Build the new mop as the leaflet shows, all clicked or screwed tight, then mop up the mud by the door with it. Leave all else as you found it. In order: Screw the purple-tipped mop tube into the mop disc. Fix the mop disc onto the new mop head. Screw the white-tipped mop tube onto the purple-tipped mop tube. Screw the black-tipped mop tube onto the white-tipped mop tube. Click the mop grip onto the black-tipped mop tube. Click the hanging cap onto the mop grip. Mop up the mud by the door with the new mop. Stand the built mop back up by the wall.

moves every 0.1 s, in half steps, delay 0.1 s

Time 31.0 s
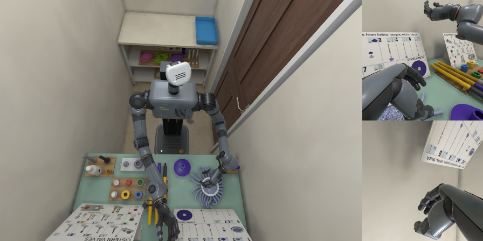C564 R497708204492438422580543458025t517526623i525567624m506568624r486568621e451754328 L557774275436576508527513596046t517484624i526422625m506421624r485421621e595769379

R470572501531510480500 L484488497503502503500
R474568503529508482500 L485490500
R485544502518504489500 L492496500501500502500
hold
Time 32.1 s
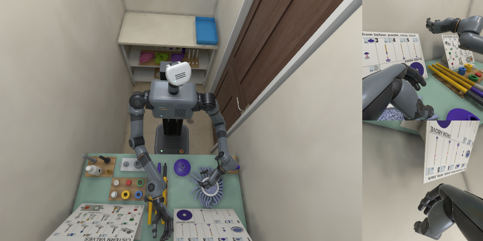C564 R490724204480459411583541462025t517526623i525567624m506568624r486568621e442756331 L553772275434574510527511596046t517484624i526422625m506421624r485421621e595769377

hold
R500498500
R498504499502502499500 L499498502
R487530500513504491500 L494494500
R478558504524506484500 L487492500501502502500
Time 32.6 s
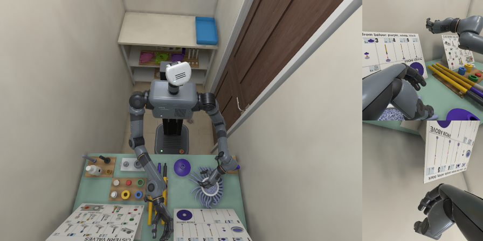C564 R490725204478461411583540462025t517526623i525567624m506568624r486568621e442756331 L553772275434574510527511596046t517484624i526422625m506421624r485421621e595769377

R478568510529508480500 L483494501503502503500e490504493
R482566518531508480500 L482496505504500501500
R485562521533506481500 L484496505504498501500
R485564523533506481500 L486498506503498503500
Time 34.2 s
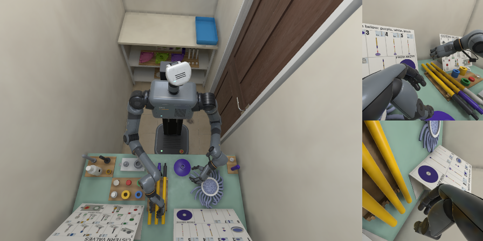C564 R479776226473562426596518480025t517526623i525567624m506568624r486568621e430762340 L539772282429570511520504598046t517484624i526422625m506421624r485421621e589772383

R499522546533496481500 L482510518502494501500
R499522546532496483500 L482510518502494501500
R499520546534496483500 L480510519502494501500
R499522546534496483500 L480512519502494501500
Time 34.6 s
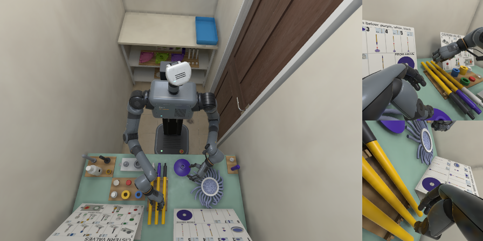C564 R479782238486583446599508487025t517526623i525567624m506568624r486568621e428763342 L534774286429570509515503599046t517484624i526422625m506421624r485421621e586773389

R497518545532496483500 L480510519502492501500
R499514546532494483500 L480510519502492501500
R500506548532492483500 L479510521502494501500
R497502549532492483500 L481512521501494498500
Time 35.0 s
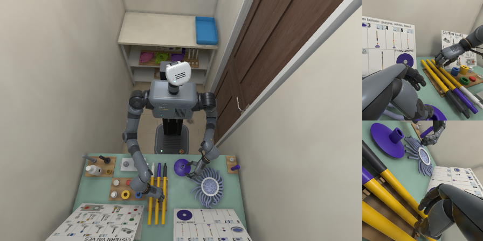C564 R479785249499594467600498492025t517526623i525567624m506568624r486568621e427763343 L529777290428569506509501600046t517484624i526422625m506421624r485421621e582774395

R497500551532490483500 L481512521501492498500
R499502552532490483500 L479512521502492501500
R499502550532490483500 L479512521502492501500
R499502546532490485500 L481512521502492501500
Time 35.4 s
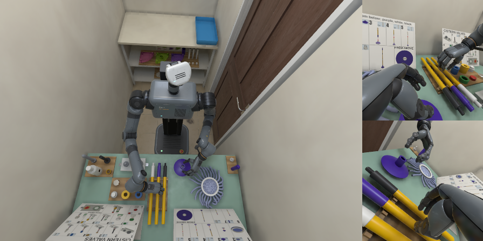C564 R479786259512599487599488497025t517526623i525567624m506568624r486568621e426763344 L526779294428570503504500600046t517484624i526422625m506421624r485421621e579774400

R499500529520494489500 L490508514
R499500510507498496500
L500500500
hold
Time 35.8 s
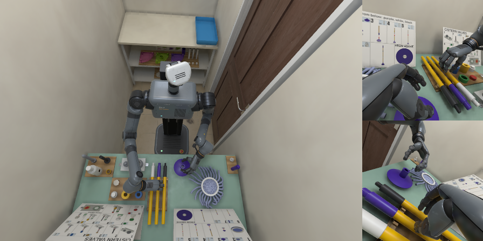C564 R479786265518598500598482499025t517526623i525567624m506568624r486568621e426764345 L524780296428569501501500600046t517484624i526422625m506421624r485421621e576773404

hold
hold
R500500500
R500502500
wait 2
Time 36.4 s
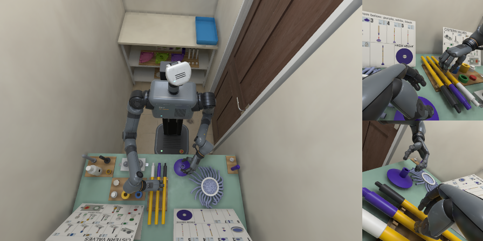C564 R479786265518598500598482499025t517526623i525567624m506568624r486568621e426764345 L524780296428569501501500600046t517484624i526422625m506421624r485421621e577773404

hold
R505516497500498500500 L504524501
R508534494500496500500 L508548502
R506544494 L506558502
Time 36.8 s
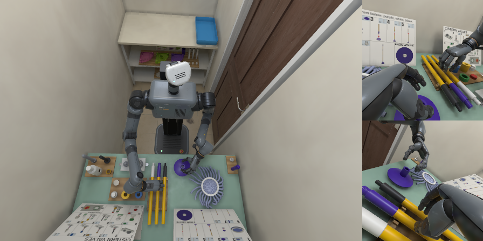C564 R480790264518598500598482500025t517526623i525567624m506568624r486568621e427764344 L525785297428570501502500600046t517484624i526422625m506421624r485421621e577773406

R503546497 L502552501
R500540500 L500540500
R498528501 L499526502
R499514502 L499512502
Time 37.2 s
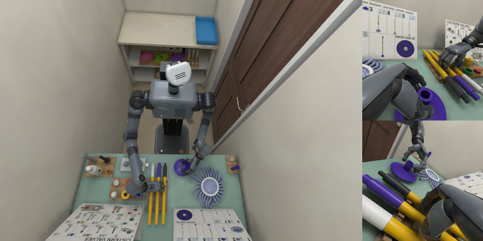C564 R480797264518598500598482501025t517526623i525567624m506568624r486568621e428764345 L525794297428569501502500600046t517484624i526422625m506421624r485421621e577772408

L500504500
hold
Rm500500501
Rt500503500i500499500m500498500r500497500 Lt500497500i500503500m500503500r500503500
Rt500505500i500497500m500496500r500495500 Lt500495500i500505500m500505500r500505500
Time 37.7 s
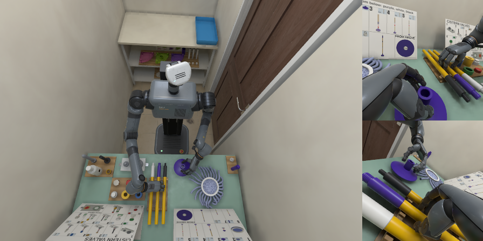C564 R480798264519598499598481501025t516526623i525567624m506568624r486568621e428764345 L525794297428570501502500600046t517484624i526422625m506421624r485421621e577772408

Rt501500500i500496500m500495500r500494500 Lt500495500
Rt500499500i500496500r500494500 Lt500495500i500505500m500505500r500505500
Ri500496501m500502501r500499500 Lt500500499i500505500m500505500r500505500
Ri500496500 Li500505500m500505500
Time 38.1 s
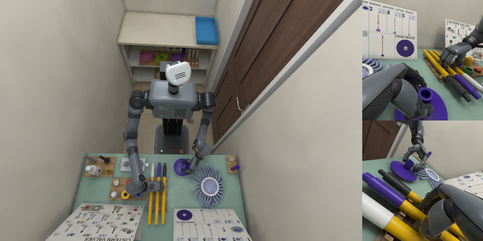C564 R480798264519598499598481501020t517526624i525563624m506563624r486562621e428765345 L525794297428570501502501600037t517480624i526427625m506427624r485424621e577772408

Ri500495500 Li500505500m500505500r500505500
Rt501512497i500494498m500497499r500498499 Li500505500m500505500r500506500
Rt504533488i499483493m500489496r500495498 Lt500499500i500505500m500505500
Rt507549473i498473486m500484493r501492497 Li500505500m500505500r501506499
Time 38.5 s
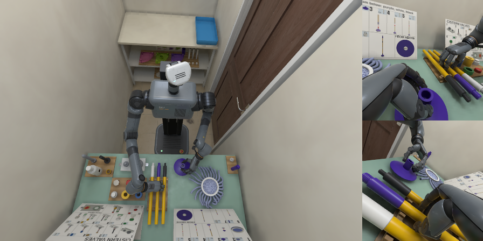C564 R480798264519598499598481501019t516526623i525561625m506564624r486562621e428765345 L525794297428570501502501600033t517482623i525433625m506433624r485426622e577772408

R500504500t509552468i497469483m500485493r501492497 Lt500499500i500505500m500505500r501507499
Rt509552468i497468483m500485493 Li499505500m500505500
Lt501488499i500505498m500502499r501508500
Lt503464490i499516493m500507496r501511500
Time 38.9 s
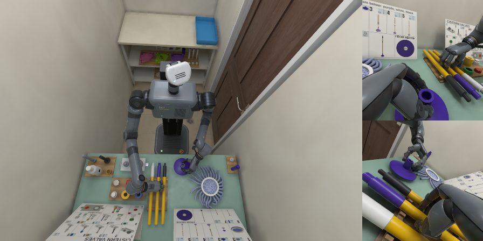C564 R480798264519598500598481501015t516530623i525560625m506561623r486561621e428764345 L525794297428570501502501600029t517485623i525439625m506439625r485430621e577772408

Ri497468482m500484493 Lt506446477i498526487m500512493r501511500
Lt507443470i498530484m500515492
Lt508443470i497533483m500517492r501508499
L500508500502500501500m500518492r501509499
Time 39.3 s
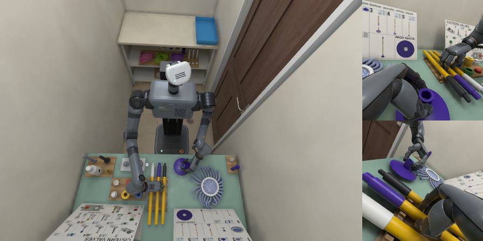C564 R480798264518598499598482501015t516530623i525560625m506561624r486561621e428764345 L525794297429570500501501600025t516480623i525438624m506439624r486434623e577772408

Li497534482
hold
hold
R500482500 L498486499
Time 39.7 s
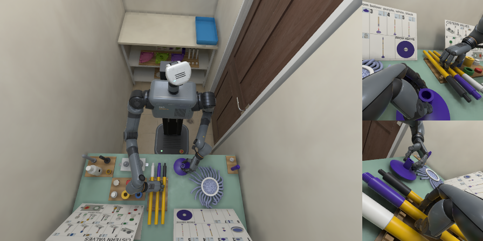C564 R480798264518598499598482501015t516530623i525560625m506561624r486561621e428764345 L525794297429570500501502600025t517480623i525438625m506439625r486435623e577772408

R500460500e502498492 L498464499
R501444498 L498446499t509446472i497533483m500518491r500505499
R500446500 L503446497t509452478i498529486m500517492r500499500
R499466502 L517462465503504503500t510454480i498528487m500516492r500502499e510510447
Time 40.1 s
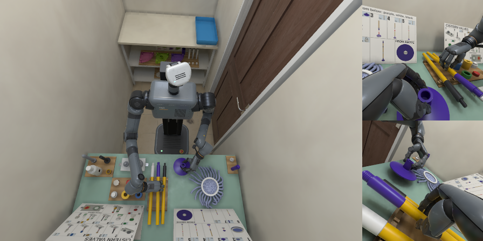C564 R480788264518598500598482501014t514530623i525560625m506561624r486559620e428764344 L525785296429570501501500600025t514479623i525438625m506438625r487443622e577773406

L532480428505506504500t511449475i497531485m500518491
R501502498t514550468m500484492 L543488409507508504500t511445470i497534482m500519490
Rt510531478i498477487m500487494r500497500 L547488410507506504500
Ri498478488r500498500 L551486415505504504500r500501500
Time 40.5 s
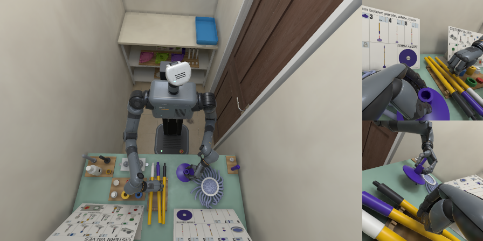C564 R480787263518598500598482501000t514550616i524548620m506556622r487553618e427763344 L533781279427567508507496600024t515479623i525438625m506438625r487444621e583775385

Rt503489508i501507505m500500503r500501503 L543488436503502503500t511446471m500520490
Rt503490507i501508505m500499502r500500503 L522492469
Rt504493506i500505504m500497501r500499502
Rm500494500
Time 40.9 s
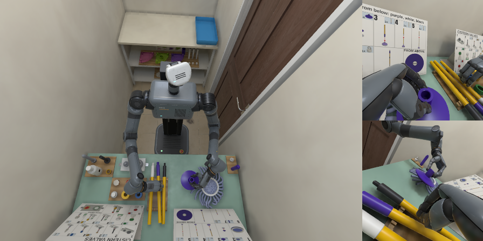C564 R480787264518598500598482501000t513548620i524550624m506557625r487553621e427763344 L539780271426566510508494600024t515479623i525438625m506438625r487445621e586773376

Ri500502501m500496499 L505498497
R499500502500498500500t503489502i501507501m500502499r500504500 L523496480498494499500
R501500502500494500500t502482502i501516502m500509499r499511500 L540496466499490498500
R501500504500494500500t502478502i502519502m500512500r499513500 L545496464497488497500
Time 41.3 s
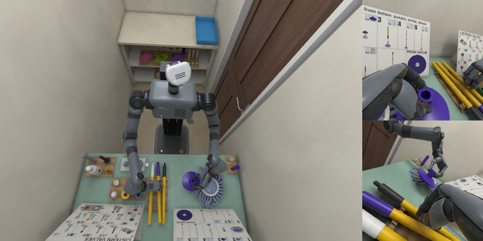C564 R480787264518598500598482502000t514545621i524553624m506558625r487554621e427763344 L542779268426567507505495600024t515479623i525438625m506438625r487445621e586773375

R501498504500494500500i501512500m500509500r499511500 L545494464497486497500
R501498504500494500500 L543494463497486497500t512446471
R501498504500494500500t501497500m500501499 L543494463497488497500
R501500504500494500500t501499500r500501500 L545494462496488499500
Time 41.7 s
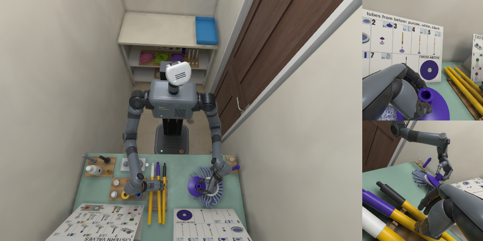C564 R480787265518598501598482507026t516526623i525568625m506568625r486567621e427763343 L553778259427569498495497600025t516479623i525438625m506438625r487445621e588771370

R501500504500494500500t501500500i500499499 L545496462496488499500
R501500504500494500500 L545494464497488497500
L537494467497488497500
R499498502500498500500 L520496481
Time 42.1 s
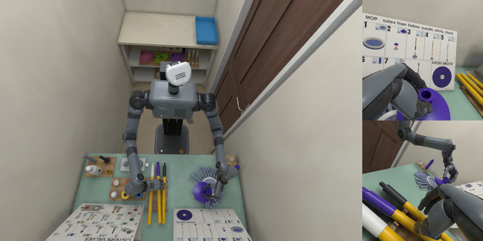C564 R481787266518598502598482511025t516526623i525567624m506568625r486567621e427762342 L562777250429569490486500599025t517479623i525438625m506438625r487445621e589770366

hold
hold
hold
hold
R499514502
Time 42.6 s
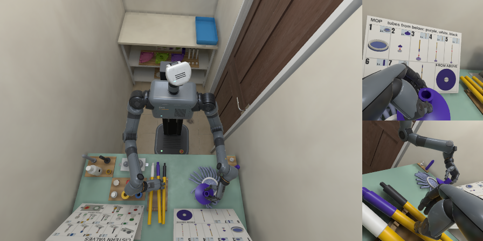C564 R480786266518598502598482511025t516526623i525567624m506568625r486567621e427762342 L563777250429570489485500599025t517479623i525438625m506438625r487445621e589769365

R498530501
R498542501502498501500
R500544500
R500538500
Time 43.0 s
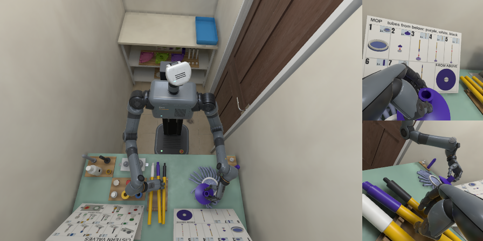C564 R480793266518598503598482512025t517526623i525567624m506568625r486567621e428763343 L563777250429570489485500599025t517479623i525438625m506438625r487445621e589770365

R499528502
hold
R499506502
hold
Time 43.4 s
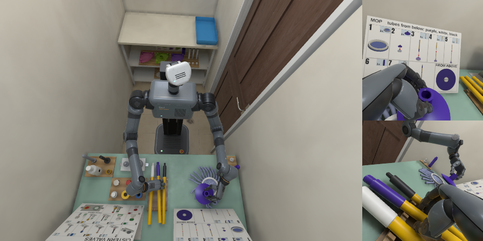C564 R480797266518598502598482512025t517526623i525567624m506567624r486567621e428763344 L563777250429570489485500599025t517479623i525438625m506438625r487445621e589769365

hold
Rt500504500i500497500m500496500r500495500
hold
Rt500504500i500496500r500495500
Rt500499500i500496500m500496500
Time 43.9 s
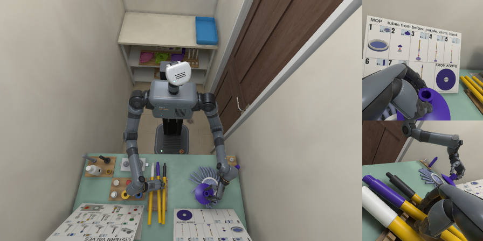C564 R480797266518598502598482512020t516528623i525565624m506565624r486563621e428763344 L563777250429569489485500599025t517479623i525438625m506438625r487445621e589770365

R500506500t501509498i500496499m500498500
Rt504531488i499485494m500493497r500495498
Rt507548473i498475488m500487494r501493497
Rt508550468i498471486m500485493r501491497
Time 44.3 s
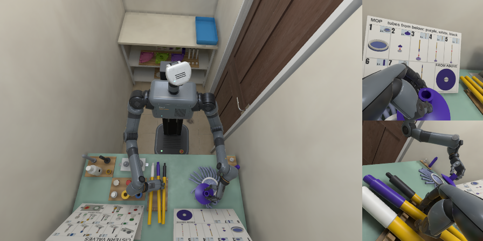C564 R480797266518598502598482512016t517531623i525563624m506563624r486562621e428763344 L563777250429570489485500599025t517479623i525438625m506438625r487445621e589770365

Rt508550468i497470485m500484493r501492497
Rm500483493
hold
Rt509549468m500483492
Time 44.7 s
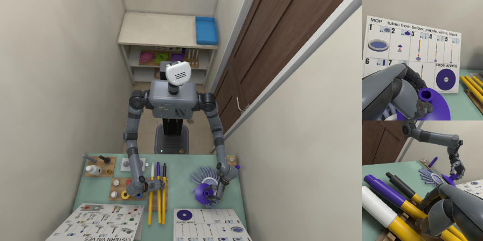C564 R480797266518598502598482512015t516532623i525563624m506563624r486563621e428763344 L563777250429570489485500599025t517479623i525438625m506438625r487445621e589770365

hold
L510502507499500498500
L526506523498500493500
L538510535497500489500
L538510539497500489500
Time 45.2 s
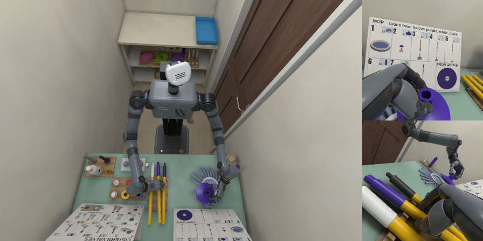C564 R480797266518598502598481512015t516532622i525563624m506563624r486563621e428763344 L566778253431572488485502599024t517479623i525438625m506438625r487445621e591770370

L538510539497500489500
L541510538495500490500
L531518528496502493500
L515530513499500496500
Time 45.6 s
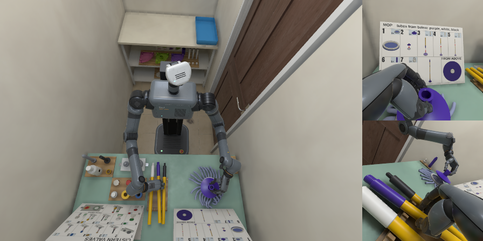C564 R480797266518598502598482512015t516532622i525563624m506563624r486563621e428763344 L575780261437577486485506599024t517479623i525438625m506438625r487445621e594769379

L504532501
L498518499
hold
hold
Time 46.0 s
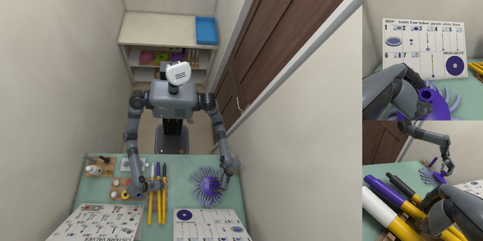C564 R480797266518598502598482512015t516532623i525563624m506563624r486563621e428763344 L576785262438577486485506599024t517479623i525438625m506438625r487445621e593770380

hold
L501504498
L501508498
L501512498
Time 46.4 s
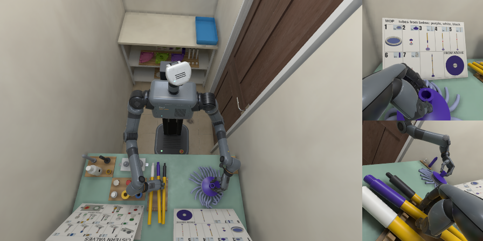C564 R480797266518598502598482512015t516532623i525563624m506563624r486563621e428763344 L576786262438577486485506599024t517479623i525438625m506438625r487445621e593770380

L500514500
L500514500
L500514500
L500518500
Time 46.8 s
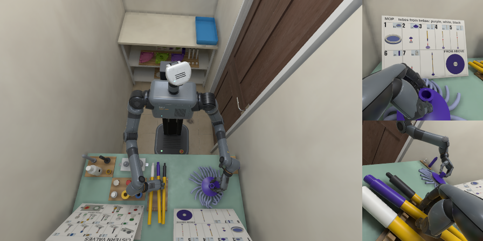C564 R480797266518598502598481512015t516532622i525563624m506563624r486563621e428763344 L576789263438578486485506599024t518479623i525437625m506438625r487445621e592770380

L501516498
L502518499
Rt510549469 L502522501
L502526501t507445471i497535481m500519490
